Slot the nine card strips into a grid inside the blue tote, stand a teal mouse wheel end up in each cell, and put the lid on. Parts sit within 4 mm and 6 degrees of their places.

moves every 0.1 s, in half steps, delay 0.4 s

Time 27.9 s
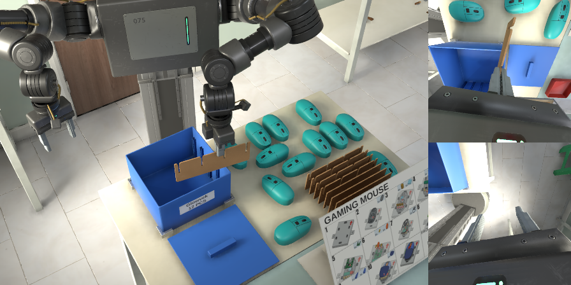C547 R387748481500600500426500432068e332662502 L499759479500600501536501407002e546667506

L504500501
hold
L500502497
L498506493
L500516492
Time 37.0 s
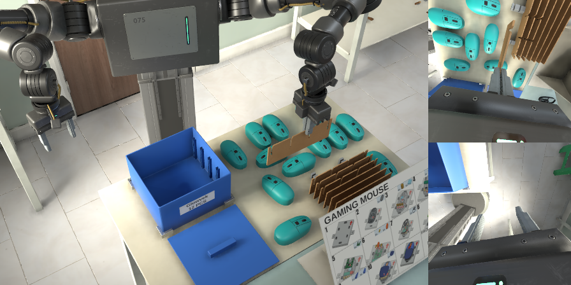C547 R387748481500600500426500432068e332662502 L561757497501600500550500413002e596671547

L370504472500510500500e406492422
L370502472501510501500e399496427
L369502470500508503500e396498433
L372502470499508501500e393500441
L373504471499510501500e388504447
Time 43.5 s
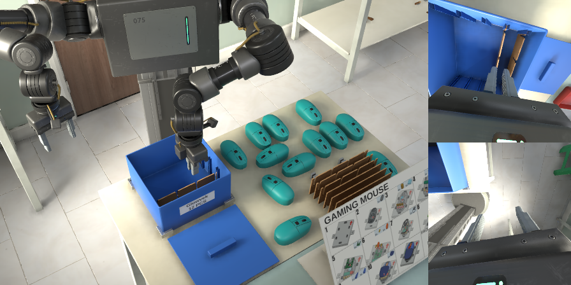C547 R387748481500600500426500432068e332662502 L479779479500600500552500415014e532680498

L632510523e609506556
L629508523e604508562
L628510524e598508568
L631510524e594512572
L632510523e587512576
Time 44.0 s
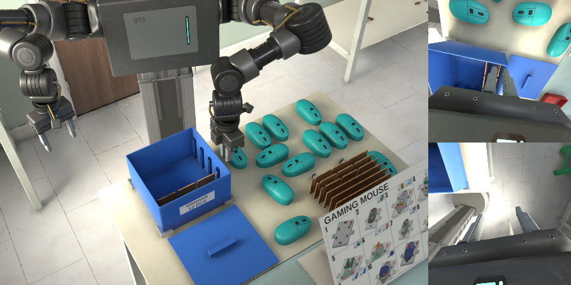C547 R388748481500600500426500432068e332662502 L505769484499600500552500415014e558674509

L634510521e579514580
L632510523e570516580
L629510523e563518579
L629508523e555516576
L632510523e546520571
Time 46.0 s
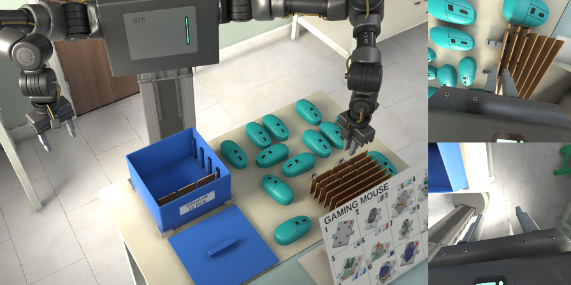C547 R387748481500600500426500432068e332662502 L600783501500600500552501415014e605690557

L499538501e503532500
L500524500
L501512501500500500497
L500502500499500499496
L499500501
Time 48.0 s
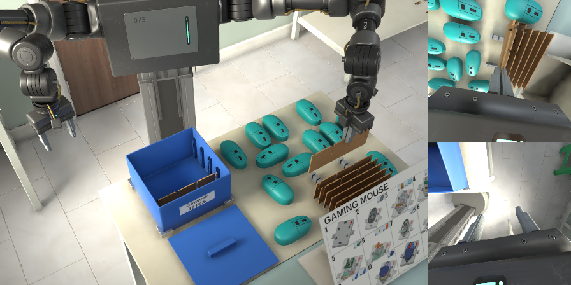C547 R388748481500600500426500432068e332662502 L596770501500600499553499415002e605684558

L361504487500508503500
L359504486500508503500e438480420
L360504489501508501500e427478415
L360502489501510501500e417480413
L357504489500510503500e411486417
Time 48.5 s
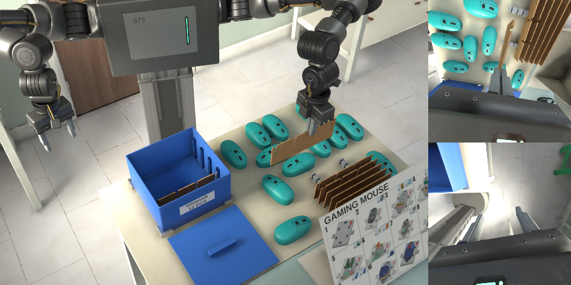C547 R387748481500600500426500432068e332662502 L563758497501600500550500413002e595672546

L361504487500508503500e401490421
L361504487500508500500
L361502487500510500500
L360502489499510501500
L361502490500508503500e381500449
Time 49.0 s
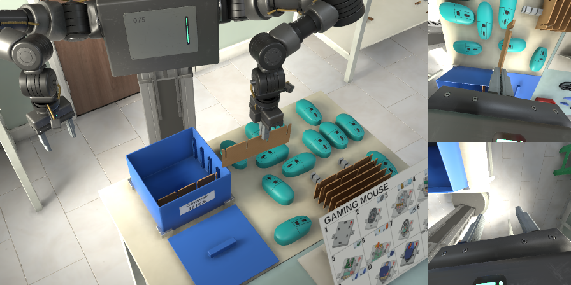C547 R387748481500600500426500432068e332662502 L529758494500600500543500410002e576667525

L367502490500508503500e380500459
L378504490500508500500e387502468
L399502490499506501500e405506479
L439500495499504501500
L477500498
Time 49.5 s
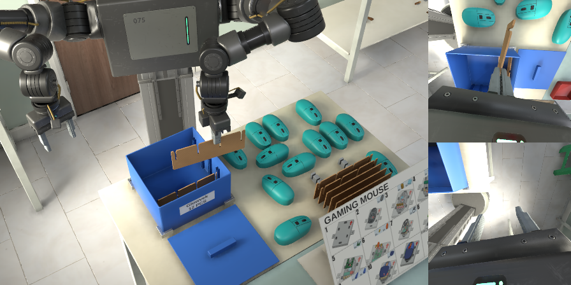C547 R387748481500600500426500432068e332662502 L497759491500600500537500407002e548666507

hold
hold
hold
hold
L497518500
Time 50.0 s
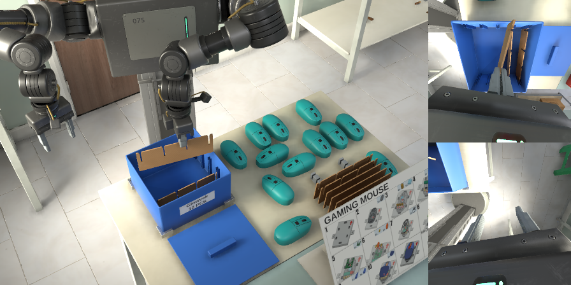C547 R387748481500600500426500432068e332662502 L472760489500600500532500405002e528666502

L497536503500498500500
L499542504500488500500
L500534506500476500500
L499526504500470500500
L497524506500470500500
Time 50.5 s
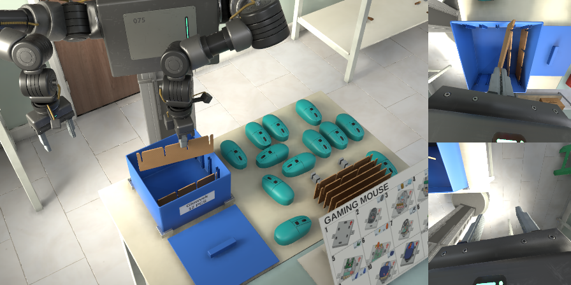C547 R387748481500600500426500432068e332662502 L473761489500600500532500405002e528667502

L499526504500482500500
L500530503
L500534500
L500542500500500500500
L500552500e490534490
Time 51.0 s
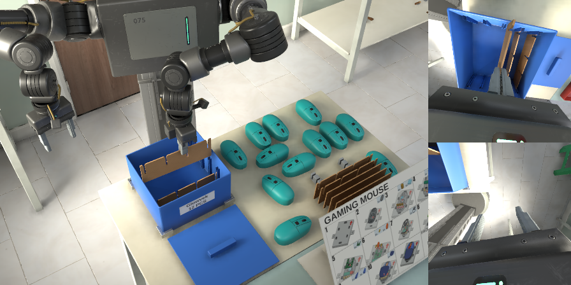C547 R387748481500600500426500432068e332662502 L472769490500600500549500413002e527675499

L499562501e488542489
L500568500e488550489
L501570501e493552490
L501560501500500500508
L501546499
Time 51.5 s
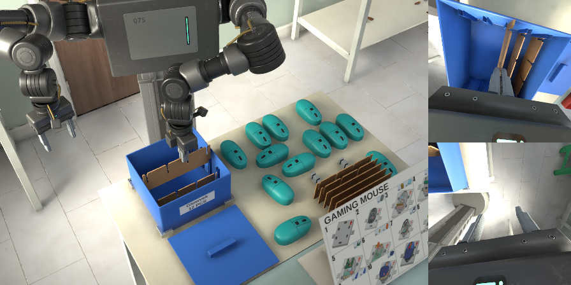C547 R387748481500600500426500432068e332662502 L472779490500600501552501415002e526682497

L501532499
L501524499
hold
hold
L501500499
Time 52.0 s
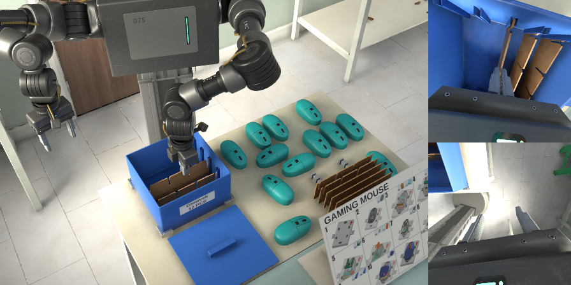C547 R387748481500600500426500432068e332662502 L472795490500600501552501414003e524693495

hold
hold
L501500499500500500511
hold
hold
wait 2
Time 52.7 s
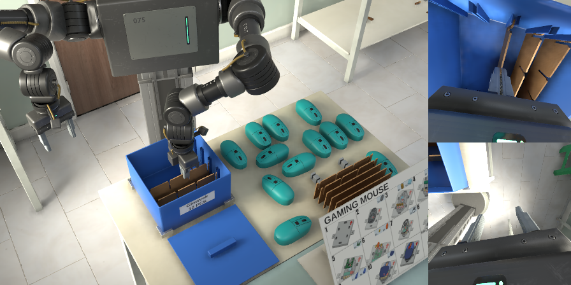C547 R387748481500600500426500432068e332662502 L472798490500600501552501414003e523696495

hold
L501486501
L501464501
L500440500
L500424500
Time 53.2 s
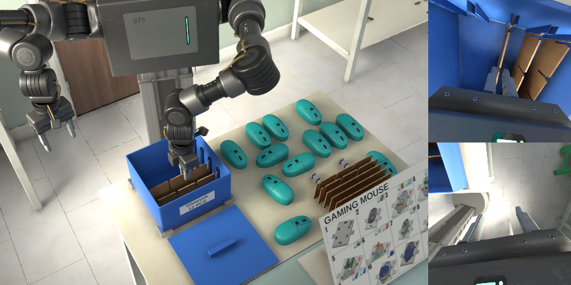C547 R387748481500600500426500432068e332662502 L472798490500600501552501415014e524696495

L503408500e513424515
L513390501e521412522
L542398501e550420528
L586436504e590450530
L626476506e619476534
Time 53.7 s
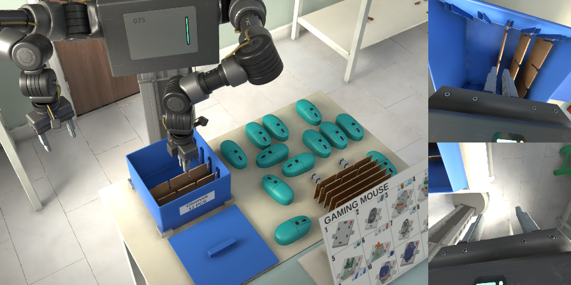C547 R387748481500600500426500432068e332662502 L472785490500600500552500414014e525688496

L640500505500498500500e626494538
L643508505e626504547
L639508507e619508554
L639508507e617508563
L639508507e611512569
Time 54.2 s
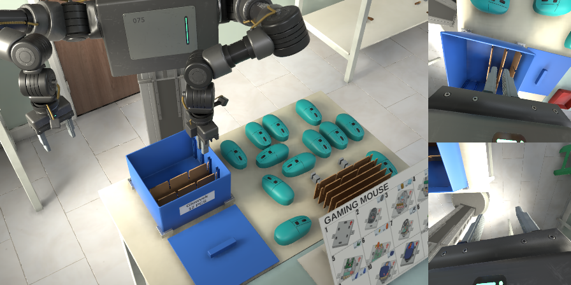C547 R387748481500600500426500432068e332662502 L491768491500600500552500415014e542673503

L639510507e601514573
L639510507e590514576
L640510505e580512578
L640510505
L637510506
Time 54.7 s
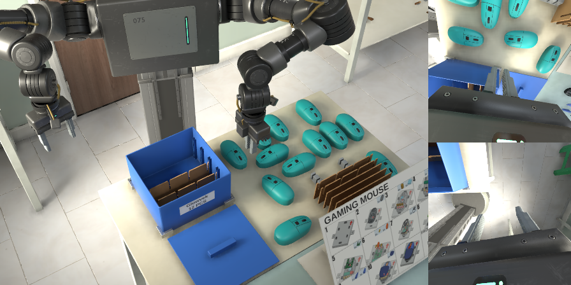C547 R387748481500600500426500432068e332662502 L526770493500600500552500415014e572675518

L637508506
L639508504e546514568
L640508505e536512558
L635512506e527516544
L632518506e525532537
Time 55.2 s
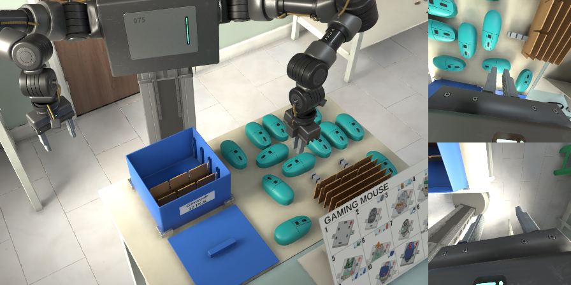C547 R387748481500600500426500432068e332662502 L562773494499600500552501415014e593679538

L609530504e519540523
L575546502e510536507
L537544499e503522497
L513524498
hold
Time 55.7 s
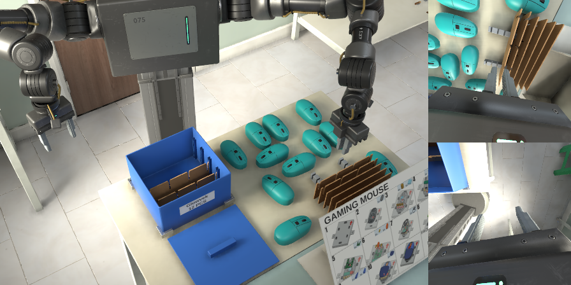C547 R387748481500600500426500432068e332662502 L596776496499600500553501415014e602684552

hold
hold
L499518499
L500536497e504532498
L500548500e503538494
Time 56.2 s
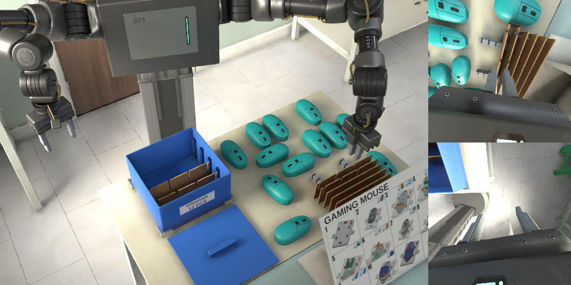C547 R387748481500600500426500432068e332662502 L603783497500600501552501415014e604690552

L501548501
L500544500
L499538501e503532500
L499526501
L500512500500500500497
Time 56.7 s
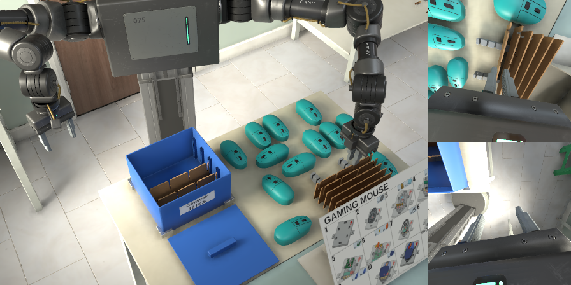C547 R387748481500600500426500432068e332662502 L603790496500600500553500415014e604694552

L500502497500500500496
hold
L499498501500500500497
hold
L500500500500500500497
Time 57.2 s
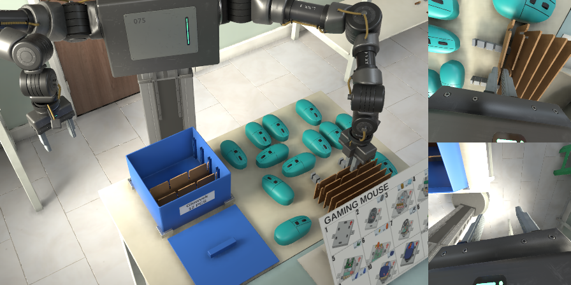C547 R388748481500600500426500432068e332662502 L603797496500600500552500415009e604700550

L500500500
hold
L500494500500500500508
L500468500
L500436500
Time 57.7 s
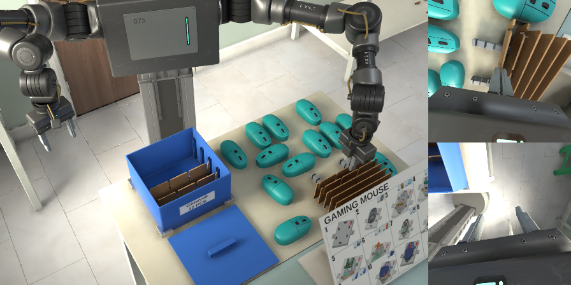C547 R387748481500600500426500432068e332662502 L603797496500600501552500415002e604700550

L497402500
L490382502500500500500e501442517
L472374501e495426514
L448382500e488420507
L418404503e480426495
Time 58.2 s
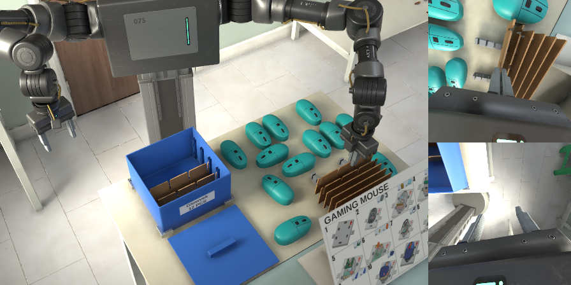C547 R388748481500600500426500432068e332662502 L603789496500600500552500415002e604697552

L393430503e476432488
L376460504501502501500e472448474
L367482504501504501500e470464461
L364498504501506501500e467478450
L364502504501506501500e460482440
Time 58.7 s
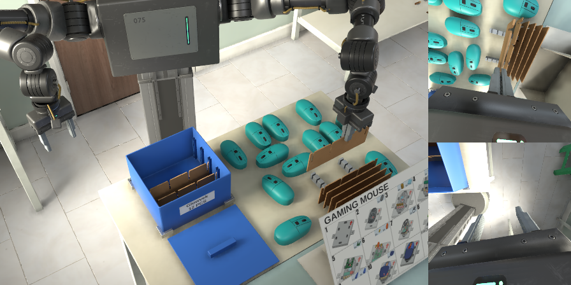C547 R387748481500600500426500432068e332662502 L591761497500600500553499415002e603680555

L364504504500508503500e451480435
L361502504500508503500
L361504504501508501500
L361504504501508501500
L363504506501508501500
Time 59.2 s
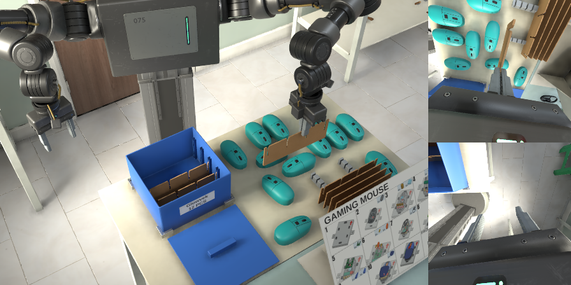C547 R387748481500600500426500432068e332662502 L561758497501600500550499413002e594671545

L363504506500508503500e404484424
L364504504500508503500e394484428
L364502504500508503500
L364502504501508501500
L366502506500508500500
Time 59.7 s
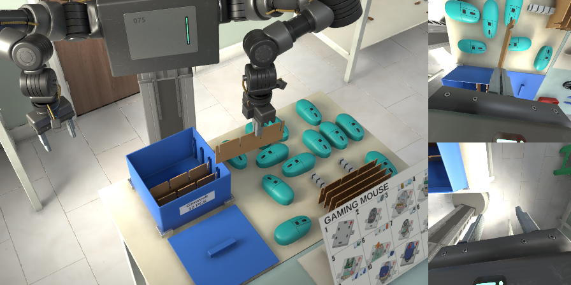C547 R387748481500600500426500432068e332662502 L524758498501600500543500410002e577667525

L366504506500508500500e374498456
L369502506499508501500e377498467
L381502504499508501500e389500478
L401500503499506501500e406504486
L441502502e446504493
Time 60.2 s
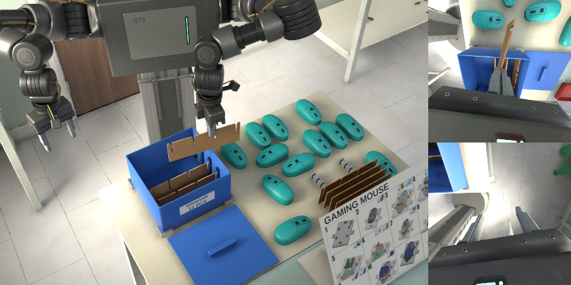C547 R387748481500600500426500432068e332662502 L490759499501600500537500407002e548664508

L477500501
hold
hold
hold
L499520501
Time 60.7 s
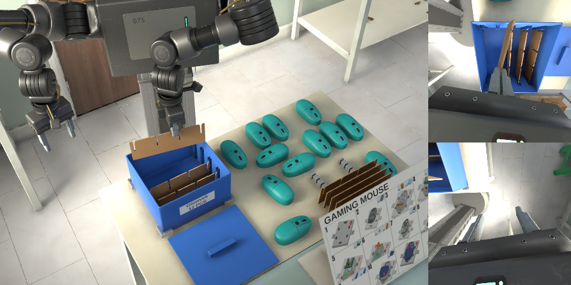C547 R387748481500600500426500432068e332662502 L466759499500600500533500405002e522665503

L499538501503498500500
L500542503503488500500
L500532503500478500500
L499526507497470500500
L496524507500470500500
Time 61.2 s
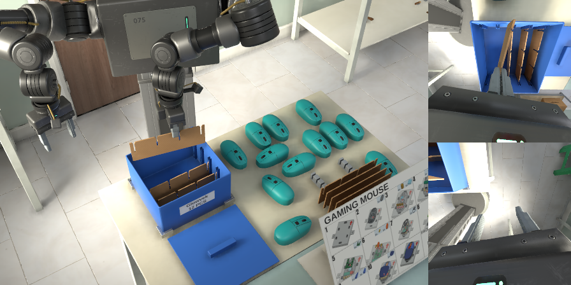C547 R387748481500600500426500432068e332662502 L466762500500600500533500405002e522665502

L497526506500480500500
L500528500
L500536500
L500542500e491528492
L501554501e490536490
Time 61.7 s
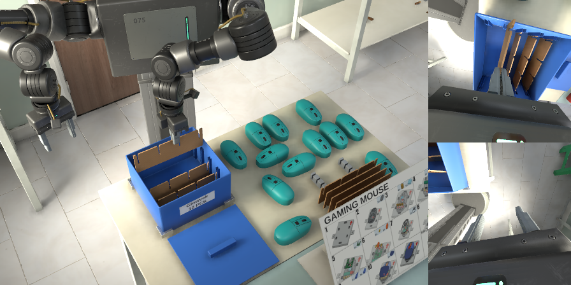C547 R387748481500600500426500432068e332662502 L465770501500600501551501414002e521673499

L500560500
L500568500
L500570500
L500560500500500500508
L503544500
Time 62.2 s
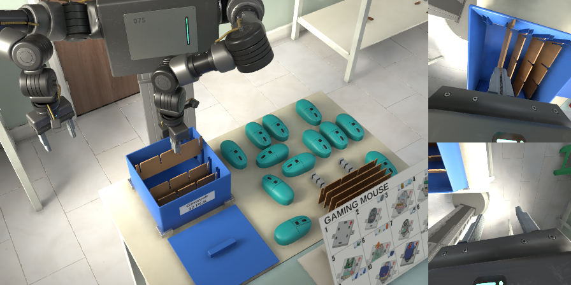C547 R387748481500600500426500432068e332662502 L465779501500600500552500415002e519680497

L501532499
L503524500
L501512499
hold
hold
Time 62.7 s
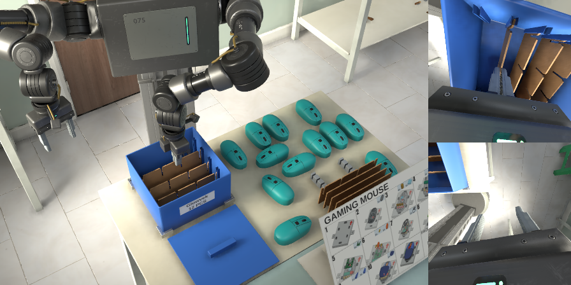C547 R387748481500600500426500432068e332662502 L465795501500600501552501415003e517693495

hold
L501500499500500500511
hold
L500500500
hold
L499486501
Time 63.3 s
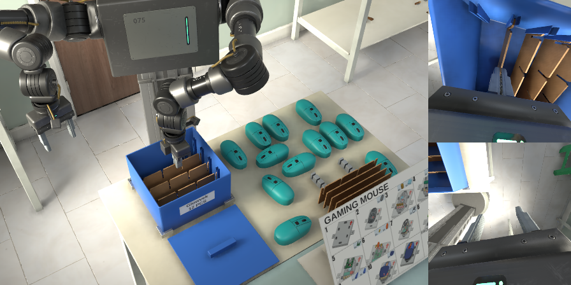C547 R387748481500600500426500432068e332662502 L465798501500600501552500415003e517696494

L499464501e503466503
L500442500e509448505
L501428501e507438510
L506412500
L510392498
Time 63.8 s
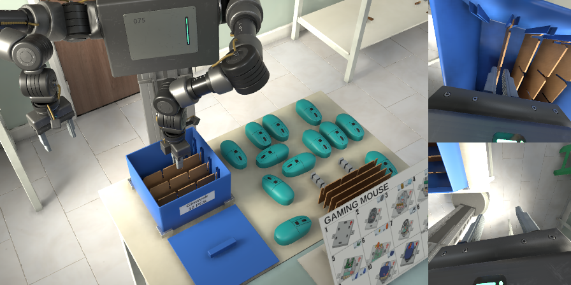C547 R387748481500600500426500432068e332662502 L465797501500600501552501415014e517695494

L537400496
L580432493
L617470492e618472526
L636494490e627488531
L638506490e627498537
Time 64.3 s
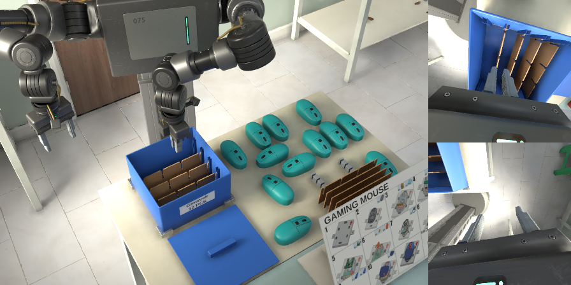C547 R387748481500600500426500432068e332662502 L467774500500600500552500415014e520679497

L637508491e627506545
L636508493e623510553
L636510493e617512560
L637510491e610512567
L636510490e600514572
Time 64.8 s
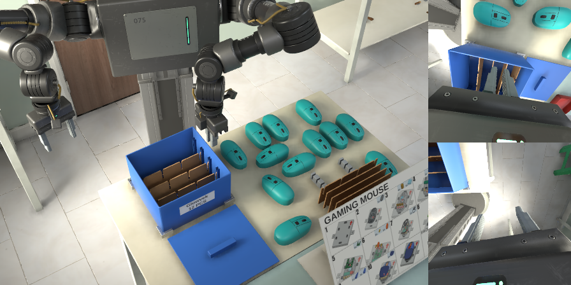C547 R388748480500600500426500432068e332662502 L497769498499600500552501415014e548671505

L637508489e593516576
L636508490e583518575
L634508492e572518573
L637508491e562516572
L636508490e552518565
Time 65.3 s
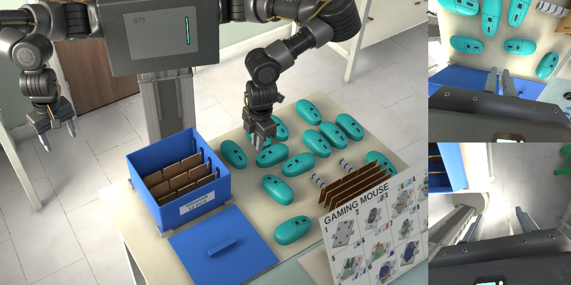C547 R387748481500600500426500432068e332662502 L531771496499600501552501415014e577675521

L634508489e541512558
L637508489499500499500e531514546
L636508490e524514536
L631512489e521524528
L628518489e515532514
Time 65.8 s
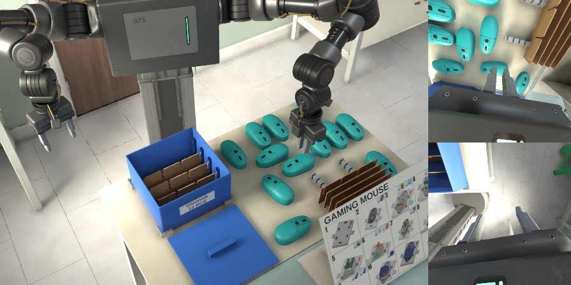C547 R387748481500600500426500432068e332662502 L566773494499600501552501415014e595679540

L607532491
L570544492e504538493
L534542493e503536491
L510522495
hold
